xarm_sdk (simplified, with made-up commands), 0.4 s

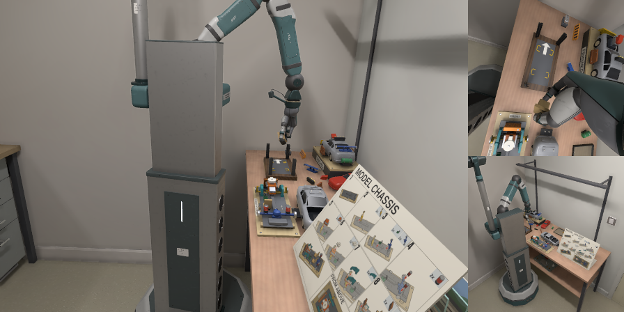R 159 -327 192, -57 20 -80, 75 -26 -61, 18, tips 14 23 124, 15 68 125, 7 45 63. Base. Camera -1127 -390 539, 93 19 -32, 21 -98 3
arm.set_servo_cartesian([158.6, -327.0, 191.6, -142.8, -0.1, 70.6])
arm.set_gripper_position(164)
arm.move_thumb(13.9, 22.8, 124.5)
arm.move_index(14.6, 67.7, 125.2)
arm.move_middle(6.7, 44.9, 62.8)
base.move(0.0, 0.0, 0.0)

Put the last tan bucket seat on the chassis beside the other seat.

arm.set_servo_cartesian([156.9, -327.1, 191.9, -142.9, -0.2, 70.6])
arm.set_gripper_position(29)
arm.move_thumb(15.1, 42.0, 120.1)
arm.move_index(17.6, 49.1, 119.4)
arm.move_middle(6.7, 44.9, 62.7)
base.move(9.3, 0.0, -1.2)
